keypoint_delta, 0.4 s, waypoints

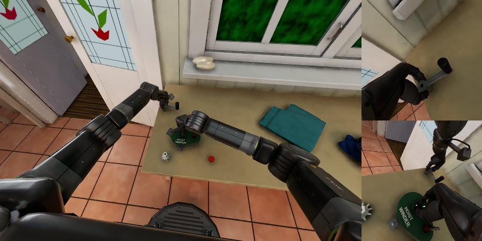R 4 617 410, 0 100 0, -42 0 91, 2, tips 15 35 124, 16 59 125, 6 43 72, -10 40 64, -22 39 58. L -102 639 616, 0 100 0, -29 0 -96, 24, tips 16 -27 124, 24 -65 125, 7 -66 125, -10 -43 56, -22 -42 51. Base. Head 7 51. Camera 679, 0 79 62, 100 0 0

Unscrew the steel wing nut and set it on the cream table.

R500499500502501505498501493t501514495i502487496m500500496r500500496l501500497 L500501500504500514495500485t502471490i499513495m499516493r500500500l501500501 B500500500 E500500
